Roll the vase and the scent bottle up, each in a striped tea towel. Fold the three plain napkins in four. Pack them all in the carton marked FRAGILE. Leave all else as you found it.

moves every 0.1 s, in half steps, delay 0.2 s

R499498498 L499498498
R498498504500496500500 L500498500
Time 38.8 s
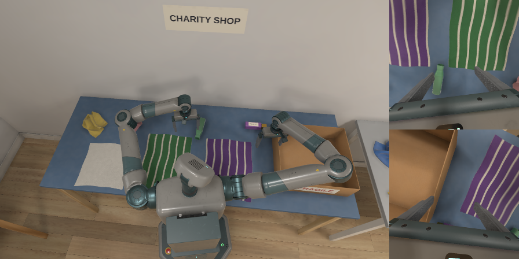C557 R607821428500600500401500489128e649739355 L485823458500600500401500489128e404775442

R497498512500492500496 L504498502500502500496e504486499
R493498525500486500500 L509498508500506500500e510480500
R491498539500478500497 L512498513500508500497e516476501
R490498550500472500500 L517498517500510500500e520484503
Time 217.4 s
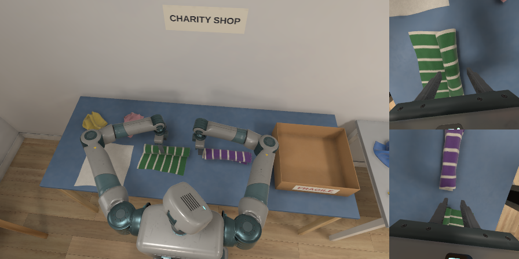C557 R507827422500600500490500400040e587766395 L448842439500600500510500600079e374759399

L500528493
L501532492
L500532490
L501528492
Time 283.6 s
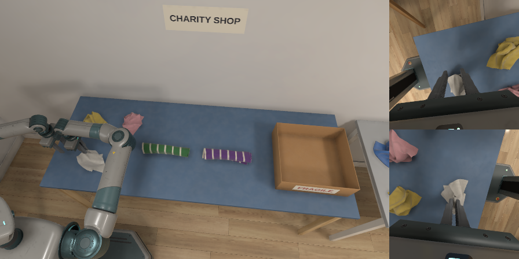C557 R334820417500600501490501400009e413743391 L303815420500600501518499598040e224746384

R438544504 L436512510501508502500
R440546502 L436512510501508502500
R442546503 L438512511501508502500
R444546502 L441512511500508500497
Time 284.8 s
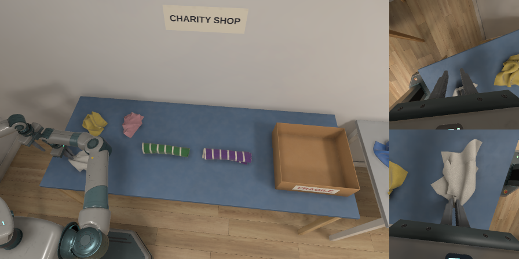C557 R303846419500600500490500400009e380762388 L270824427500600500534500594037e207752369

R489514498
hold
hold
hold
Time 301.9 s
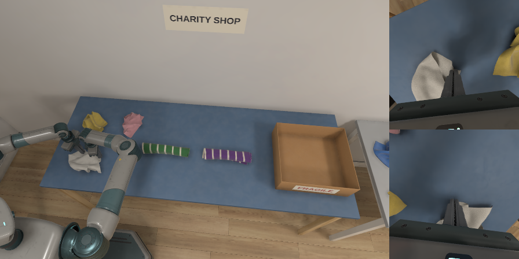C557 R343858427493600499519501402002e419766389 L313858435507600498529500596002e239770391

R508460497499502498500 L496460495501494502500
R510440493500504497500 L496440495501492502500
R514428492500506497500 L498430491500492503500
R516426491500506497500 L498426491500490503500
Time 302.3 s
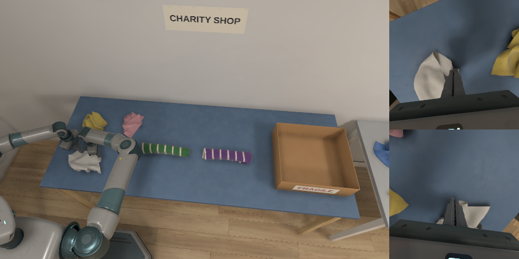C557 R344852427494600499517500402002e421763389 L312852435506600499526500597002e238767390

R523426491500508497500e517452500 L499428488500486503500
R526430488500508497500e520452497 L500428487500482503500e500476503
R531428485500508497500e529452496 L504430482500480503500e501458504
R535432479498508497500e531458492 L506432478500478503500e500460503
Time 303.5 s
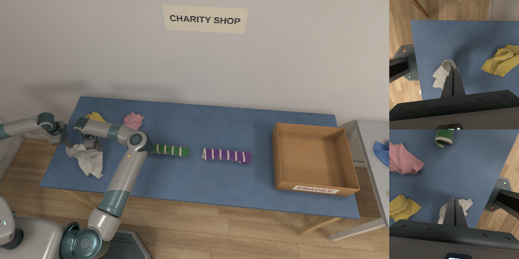C557 R361815418499600500502500400002e440738384 L314815424502600500491500600002e235747390

R535438467499506498500 L511438464500482503500
R535440464499506498500 L511440462498484501500e507462500
R536440461499506498500 L513440460498486501500
R535440459 L515440459500486500500
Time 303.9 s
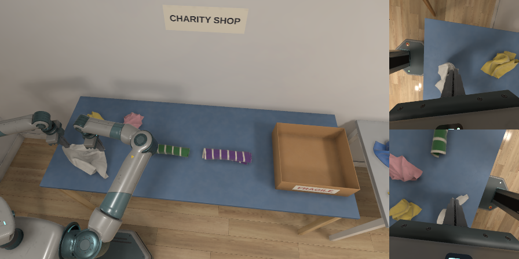C557 R368804412500600500498500400002e447730380 L315804418500600500479500598002e235740390

R534440458500504500500 L515442457500486500500
R534442455500506500500 L516440454500484500500
R533444453 L517442453497486500500
R533444451499506498500 L519444451497486500500
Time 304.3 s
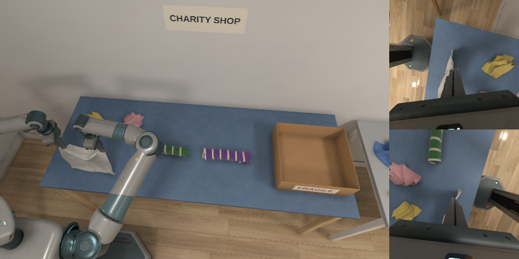C557 R374794405500600500495500400002e454724374 L318794411500600501470500595002e236734389

R530446453 L517448453498486501500
R528452454497504500500 L516452454500486500500
R521462462e522476476 L513462460500490500500
R516472471500502500500e516482481 L509470471500492500500
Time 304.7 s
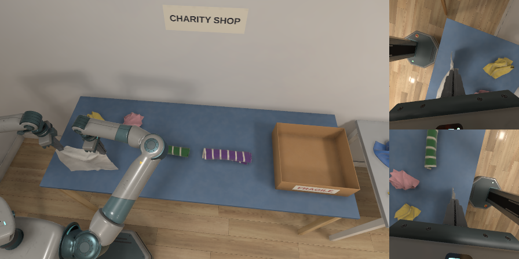C557 R380784397500600500492500400002e460719369 L321784402500600500462500592002e238727389

R507484482500502500500 L505484484e506484498
R503492490 L502492493
hold
hold
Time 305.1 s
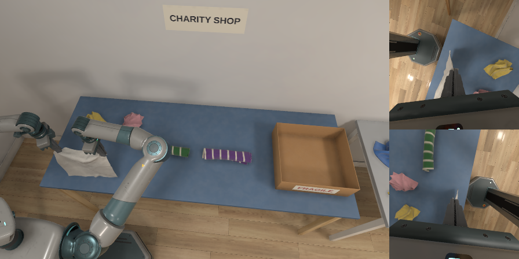C557 R382781393500600500491500400002e463716366 L322781399500600500459500591002e239724388

hold
hold
hold
hold
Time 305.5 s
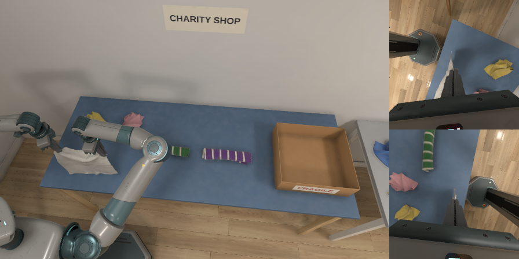C557 R382780393500600500491500400002e463716366 L323781399500600500459500591002e239723388

R498498497
hold
hold
hold
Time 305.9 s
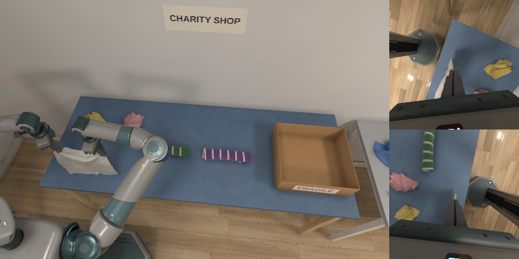C557 R382780393500600500491500400002e463716366 L323781399500600500459500591002e239723388

hold
hold
hold
hold
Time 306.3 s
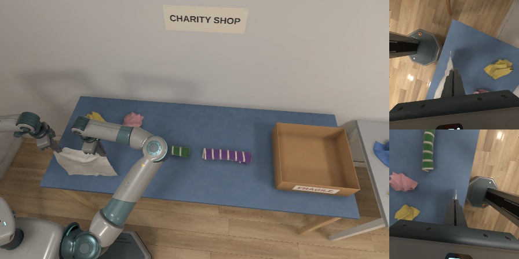C557 R382780393500600500491500400002e462716366 L323781399500600500459500591002e239723388

hold
hold
hold
hold
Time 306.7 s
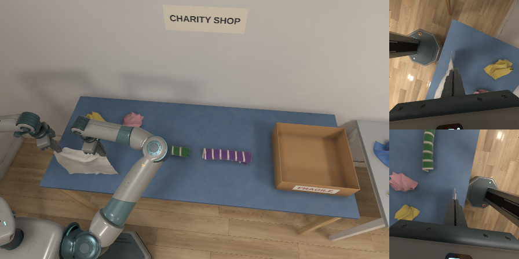C557 R382780393500600500491500400002e462716366 L323781399500600500459500591002e239723388

hold
hold
hold
hold
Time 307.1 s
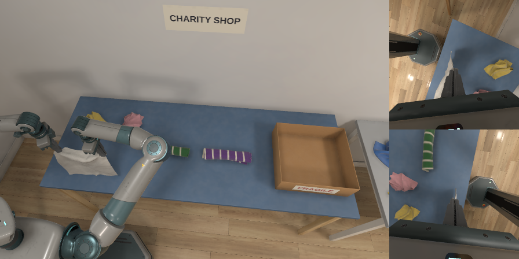C557 R382780393500600500491500400002e462716366 L323781399500600500459500591002e239723388

hold
hold
hold
hold
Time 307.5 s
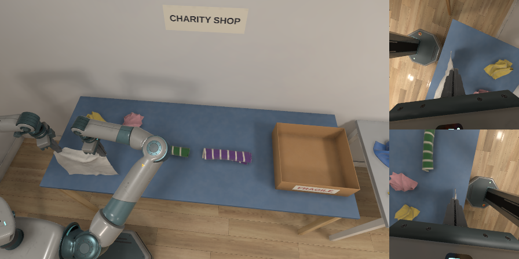C557 R382780393500600500491500400002e462716366 L323781399500600500459500591002e239723388

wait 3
R499500476 L495498474
R499500451 L490500450
R497502422 L486500423
R498504407 L485504409
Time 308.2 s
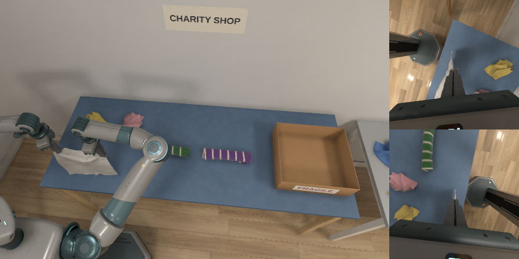C557 R382781390500600500491500400002e463716365 L322781395500600500459500591002e238723388

R498510410e512490486 L485508412
R500516426 L487516425
R500522450 L490522450
R501530474 L494530475
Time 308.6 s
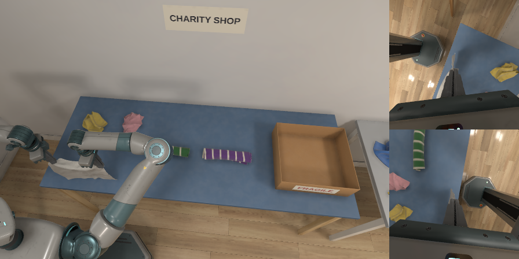C557 R382782376500600501491501400002e465714363 L319782382500600501459499591002e235722386

R502544506500502500500 L499544506
R504556532 L503556530
R506556552 L505556551
R508550561497500500500 L505550564500500500500e503538510
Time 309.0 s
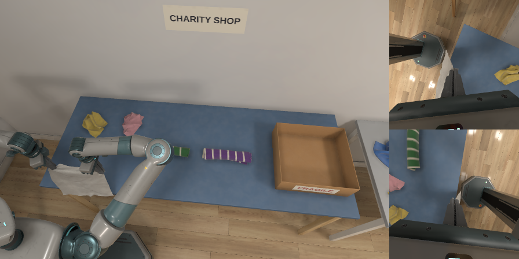C557 R382790374500600500490500400002e466718364 L319790380500600500459500591002e235727387

R508548564496500501500 L506548565497500500500
R507548560494500502500 L505548561496500501500
R507552557494500502500 L504552559493500500500
R507552557493500500500 L504552556493500500500
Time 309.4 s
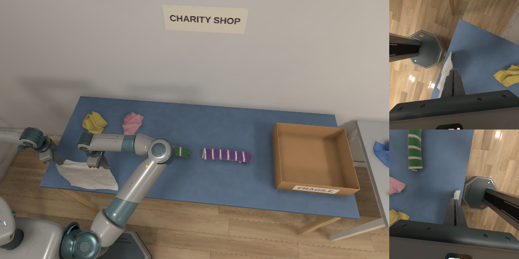C557 R383800385500600497490497401002e466727368 L320799392500600497459503591002e235734389

R507554557494500499500e483534520 L504554556493498500500
R507554557494500499500 L504554556496498501500
R506554555496500501500 L504554556496500501500
R505554554494500502500 L506554555496500501500
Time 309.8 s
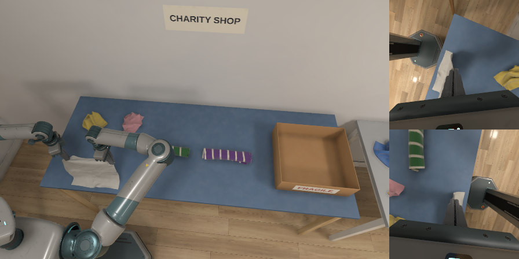C557 R385810396500600492490492401002e464733371 L321809402499600491458507591002e238742391

R506556555494500502500 L505556554493500500500
R506556555496500501500 L505556554
R505556554496500501500 L506556555496500501500e530532513
R505556554494500499500 L506556552496500501500e535528514
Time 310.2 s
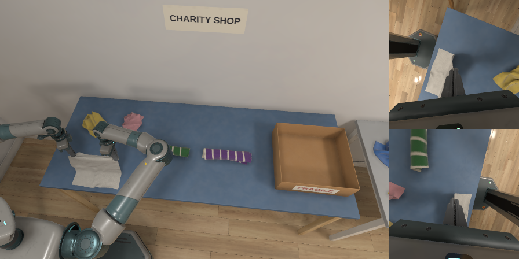C557 R386820407499599487490487401002e460741374 L322820413499599487458511590002e242749394

R506556552494500499500 L505556554494500502500
R506558552496500501500 L506558552494500499500
R506556552496500501500 L505558554494500499500
R505556554496500501500e458536524 L505556554496500501500
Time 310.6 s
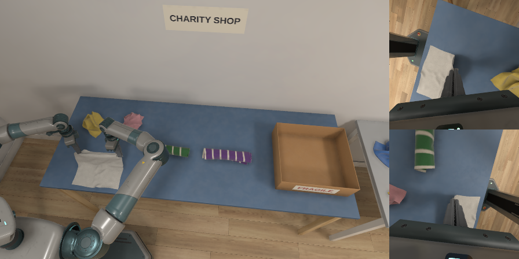C557 R386829416499599483490483402002e456747377 L323829422498599483458515590002e247753395

R505556554494500499500 L505556554496500501500
R504554556496500501500 L505554554496500501500e556534511
R506554555496500501500 L506554555496500501500
R506554555496500501500 L506552555496500501500
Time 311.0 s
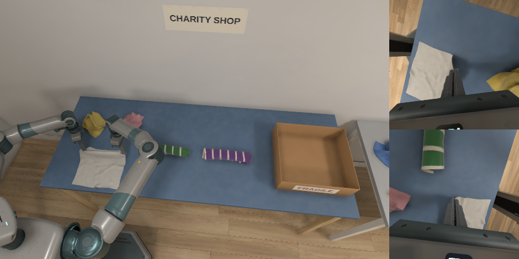C557 R387841427498598478491478403002e447755382 L324841433498598478459519589002e257762398

R505554551496500501500 L506554552496500501500
R504546549497500500500 L505546551
R504536539497500500500 L504536539498500501500
R501526529 L503524528
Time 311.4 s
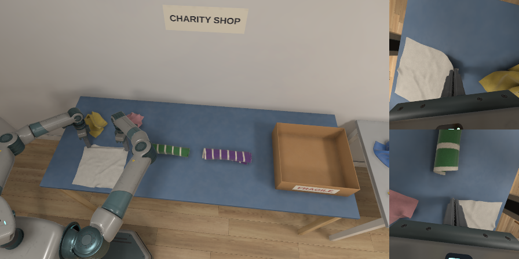C557 R389851437497597474491474404002e436763386 L325851444498597474458523588002e269768400

R501512514 L502512513
R501504504
hold
hold
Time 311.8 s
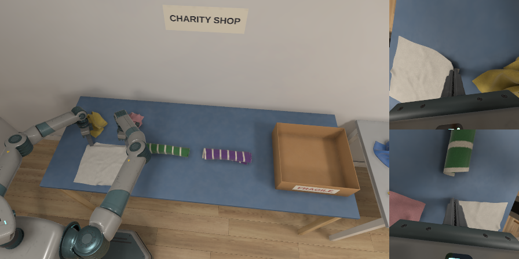C557 R389855441497596474491473404002e431766387 L325855448498597474458523588002e274770400

hold
R500498497500500500532 L499498498500500500532
hold
hold
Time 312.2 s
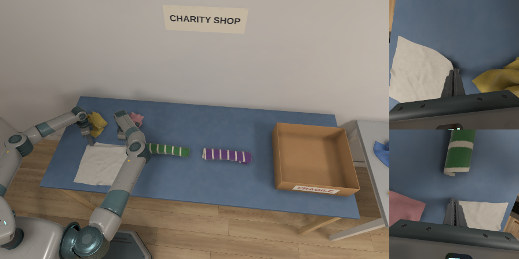C557 R389855442498597474491474404011e431766387 L325855448498597474458523588007e274770400

hold
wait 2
R501486502503502500500 L500486503502502499500
R500474507504502499503 L500474507503504498503
R500458510509500498500 L498458511508508497500
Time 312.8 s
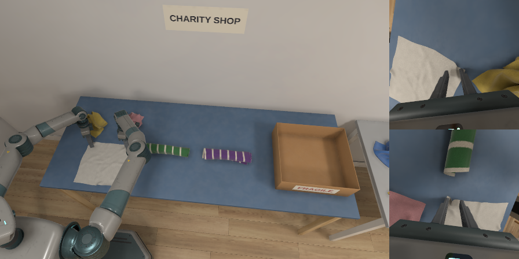C557 R389855442497597474491474404034e431766387 L325855448498597474459523588034e274770400

R500452510512500499500 L497452510510514497500
R500450503513500498500 L497454502512520496500
R498458494512500499500 L497458492512524496500e474472502
R493464480512500499500 L496464481511526494500e460472497
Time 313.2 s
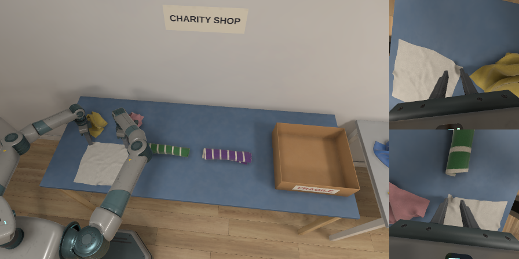C557 R389848444498598479490479403037e433762386 L325848450498598479465519592037e272767400

R490468470513500500500 L493468470512526496500
R485470456513500500500e540470487 L492470456512526496500
R482472446512500499500 L491474444512526496500
R477478432512500499500 L489476431509526496500e435486483
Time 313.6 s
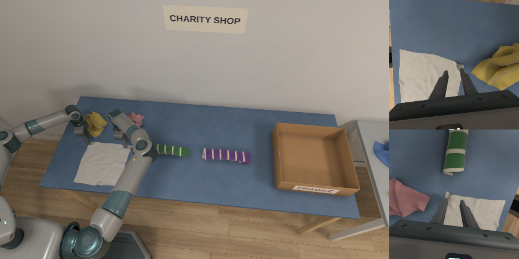C557 R387841439499599489490488401037e443755384 L324841446497599488482511598037e261760399

R475480422512500499500 L486480421509528496500e437484482
R471484414510500500500 L487484412509526496500e439486481
R473490410510500500500 L488492407509524496500
R476494421507500500500 L491494420508518497500
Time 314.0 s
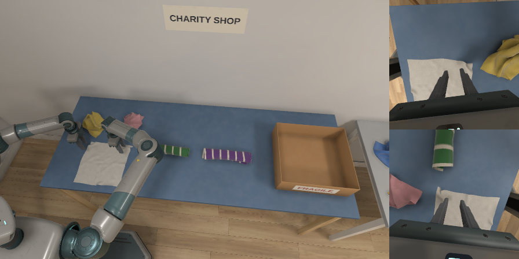C557 R384838428500600496490496401037e449750381 L322838434498600495498505600037e251757397

R482496439504500499500 L492496436503514498500
R487498462 L497498462
hold
L499498496
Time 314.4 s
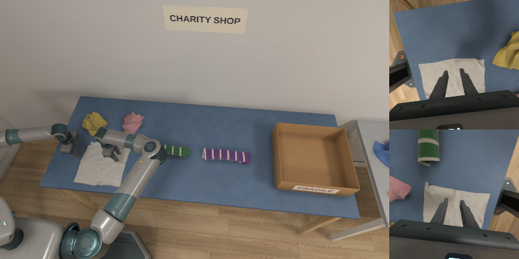C557 R379837414500600501490501401037e454748379 L321837420500600500509500600037e241757393

L500498497500500500500
hold
hold
R500506497 L499506498
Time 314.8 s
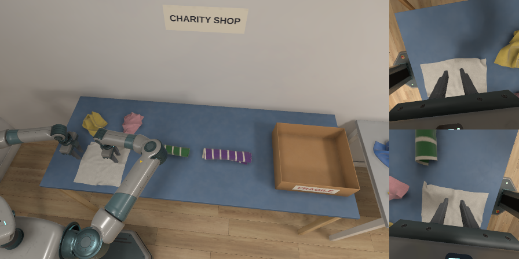C557 R379837414500600500490500401037e454748379 L321837420500600500509500600037e241757393

R499518498 L499518498
R499534498 L498534497
R499544498 L499546496
R499554496 L498554497
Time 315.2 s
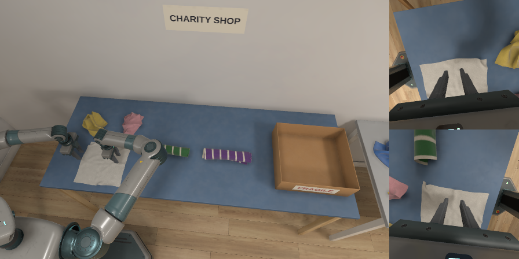C557 R379840414500600500490500401037e453750379 L320840420500600500509500600037e241759393

R499558496 L498558497
R499558496 L498558497e507530500
R500554497 L498554497
R500542497 L498542497
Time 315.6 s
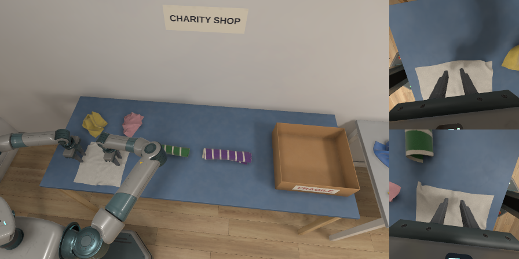C557 R379851414500600500490500400037e452757379 L320851420500600500509500600037e241764392

R499530498 L498530497
R499516498 L500516497
hold
hold
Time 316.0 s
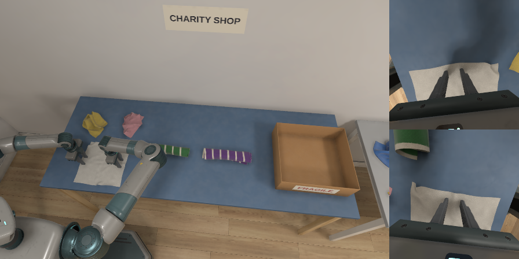C557 R379857414500600500490500400037e451761380 L320857419500600500509500600037e242768392

R500498497 L499498498
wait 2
R500500497 L500500497
R502504499 L500502497
R502506499 L500504497
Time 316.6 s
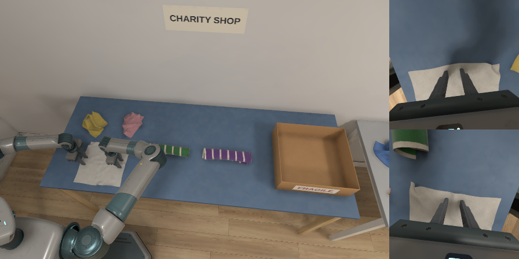C557 R379857414500600500490500401037e451761380 L320858419500600500509500600037e242768392

R500506500501500502487 L500504500500502500487
L499504498
hold
R500504497500500500500
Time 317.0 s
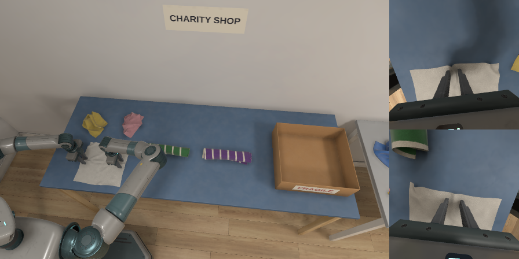C557 R379858414500600500490500400024e451762379 L320858419500600500510500599024e242768392

R500504497500500500490 L499504498500500500490
R500506497500500500490 L499504498500500500490
R502504499500500500497 L500504497500500500497
hold
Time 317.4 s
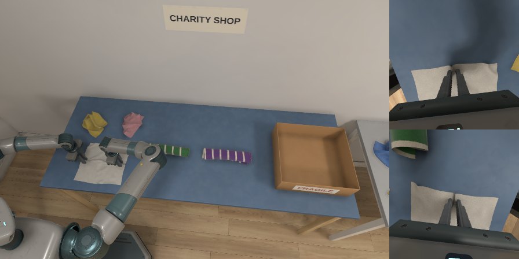C557 R379858414500600500490500400014e451762379 L320858419500600500510500599014e242768392

R502504499500500500494 L500504497500500500494
R500504497500500500494 L499504498500500500494
hold
hold
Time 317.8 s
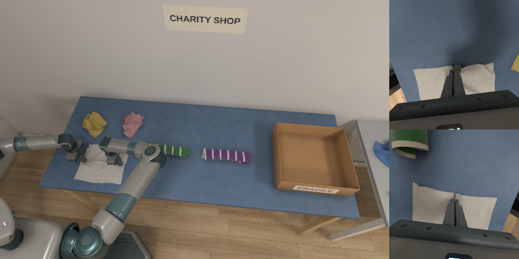C557 R379858414500600500490500400002e451762379 L320858419500600500510500599002e242768392

hold
hold
hold
hold
R500506497
hold
R500504497
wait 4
R500506497
hold
R500504497
hold
hold
hold
R500506497
hold
R500504497
hold
hold
hold
R500506497
hold
R500504497
hold
hold
hold
R500506497
hold
hold
R500504497
hold
hold
hold
R500506497
hold
R500504497
hold
hold
R500506497
hold
R500504497
hold
hold
hold
R500506497
hold
hold
R500496497 L499494498
R500484497 L499482498
R500464500 L502464499
R499446498 L500448497
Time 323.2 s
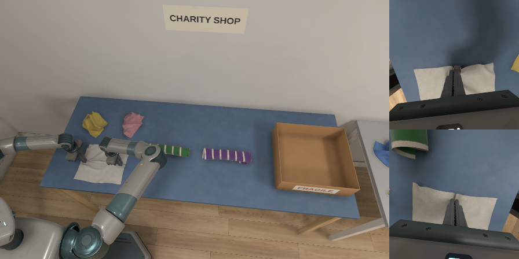C557 R379858414500600500490500400002e451762379 L320857420500600500510500599002e242768392

R500436497 L502438496
R499434496 L500432497
R502432499 L500432500
R499434498500502500500e503460500 L500434500498500501500
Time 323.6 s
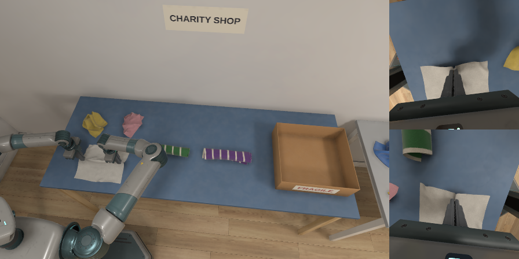C557 R379849414500600500490500400002e453758379 L320849419500600500510500599002e241764392

R502434496500506500500e502458499 L504434502498506501500e505480504
R503434490500512500500 L508434504500512500500e513460508
R509434486500516500500 L513434508500516500500
R513434480499516498500 L518434511500516500500
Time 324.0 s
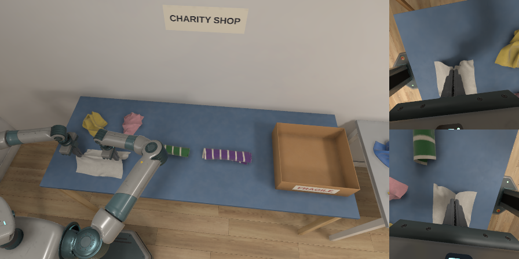C557 R379835414500600501487501401002e454748378 L320835420500600500513500599002e240757393

R516438478499516498500 L521438512498516501500
R515446477500514500500 L521444515500514500500
R513456480500512500500 L518456514500510500500
R508466484500508500500 L514466509500508500500
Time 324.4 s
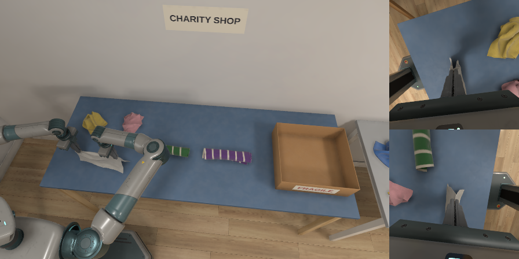C557 R382824410500600501477501403002e458742376 L324824423500600500523500597002e244749394

R504480489 L508480504
hold
hold
hold
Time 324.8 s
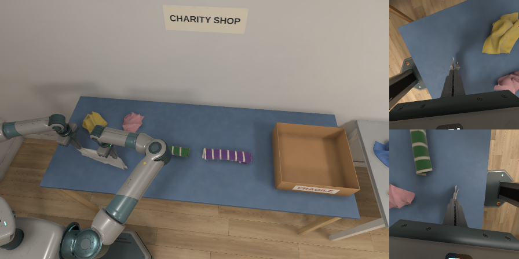C557 R383820408500600501473501404002e460740374 L325820424500600499527501596002e246747395

hold
hold
hold
hold
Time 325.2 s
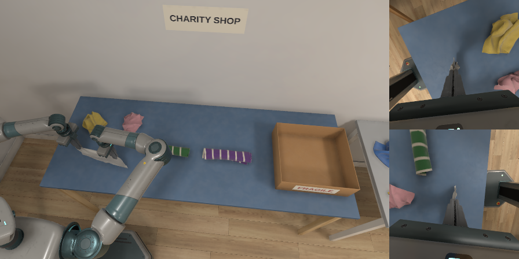C557 R383820408500600501473501404002e460740374 L325820424500600500526500596002e246747395

hold
hold
hold
hold
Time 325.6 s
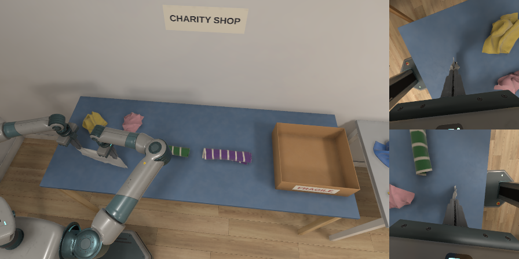C557 R383820408500600501473501404002e460740374 L325820424500600500526500596002e246747395

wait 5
R500498497500502500500 L502498499500502500500
R501498492500506500500 L507498502500506500500
R505496486500512500500 L513498508500510500500
R508496477500518500500 L521496515501518502500
R510494470500524500500 L530496520503526500500
R513494463498530501500e518492487 L537494523502532499500
